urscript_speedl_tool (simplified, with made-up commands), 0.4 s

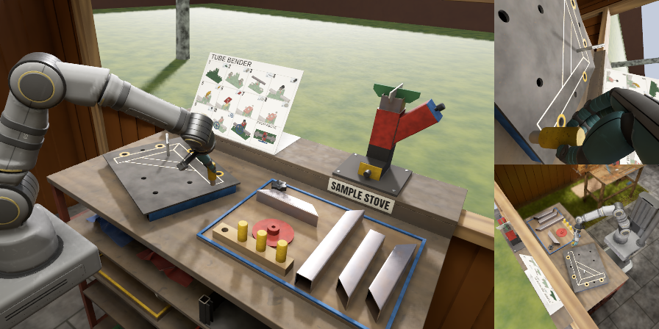R -82 483 851, 42 88 22, -47 0 88, 18, tips 13 24 104, 18 55 105, 4 54 104. Base. Camera 604, 2 48 88, 100 -4 0

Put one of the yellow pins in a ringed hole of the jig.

speedl(in_tool([-0.076, 0.111, 0.025, -0.04, 0.01, 0.02]), a=5)
rq_move(246)
set_thumb([0.000, 0.000, 0.000])
set_index([0.000, 0.000, 0.000])
set_middle([0.000, 0.000, 0.000])
set_base([0.000, 0.000, 0.000])
